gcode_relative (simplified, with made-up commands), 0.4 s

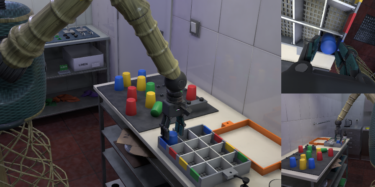R 680 -401 89, 0 0 -100, -98 -21 0, 57. Base. Camera 227 -1512 841, 25 87 -44, 96 -27 1

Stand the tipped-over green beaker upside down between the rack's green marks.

G91 G1 X3.7 Y32.2 Z30.7 A4.4 B-2.7 C-5.6 S56.6
